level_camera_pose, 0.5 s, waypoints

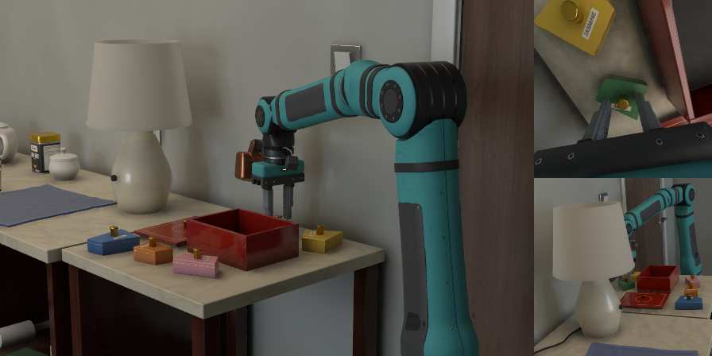R 23 488 1922, 0 100 0, -84 0 -54, 38. Camera 540, 0 21 98, 100 0 0
R506622731500600500416500446038

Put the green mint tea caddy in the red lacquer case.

R506624731500600500416500446000
